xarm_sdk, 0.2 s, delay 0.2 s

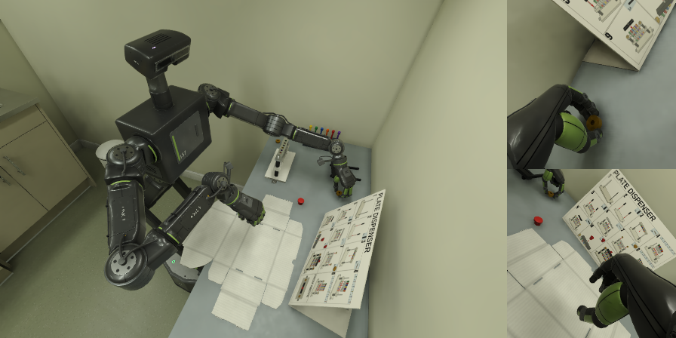R 414 -105 172, 0 0 -100, 94 33 0, 28, tips 15 17 124, 15 76 125, 6 43 74, -10 40 66, -21 39 59. L 680 291 24, 0 0 -100, -83 56 0, 20, tips 15 -31 124, 24 -65 125, 6 -66 125, -9 -40 64, -21 -39 57. Base. Camera 616 -515 897, -30 63 -72, 90 44 1
right.set_servo_cartesian([414.2, -105.1, 171.9, -179.9, -0.1, 109.6])
right.set_gripper_position(245)
right.move_thumb(15.2, 17.1, 124.4)
right.move_index(14.8, 76.2, 125.3)
right.move_middle(6.2, 43.3, 73.9)
right.move_ring(-9.7, 39.9, 65.8)
right.move_little(-21.2, 38.6, 59.4)
left.set_servo_cartesian([679.9, 291.1, 23.8, 179.9, 0.2, -123.9])
left.set_gripper_position(175)
left.move_thumb(15.2, -30.6, 123.9)
left.move_index(23.8, -65.0, 125.2)
left.move_middle(5.9, -65.8, 125.1)
left.move_ring(-9.5, -40.0, 63.5)
left.move_little(-21.4, -39.3, 57.3)
base.move(0.0, 0.0, 0.0)

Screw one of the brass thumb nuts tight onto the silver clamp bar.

right.set_servo_cartesian([413.6, -104.7, 172.3, -179.9, 0.0, 109.6])
right.set_gripper_position(243)
right.move_thumb(15.0, 16.3, 124.4)
right.move_index(14.5, 76.7, 125.3)
right.move_middle(6.2, 43.3, 74.1)
right.move_ring(-9.7, 39.8, 65.8)
right.move_little(-20.8, 38.7, 58.8)
left.set_servo_cartesian([638.8, 289.6, 62.2, 179.9, 0.2, -120.6])
left.set_gripper_position(45)
left.move_thumb(16.1, -42.4, 121.1)
left.move_index(23.0, -59.0, 123.7)
left.move_middle(6.4, -60.6, 123.4)
left.move_ring(-9.4, -40.0, 59.6)
left.move_little(-20.9, -39.3, 54.5)
base.move(0.1, 0.0, 0.0)
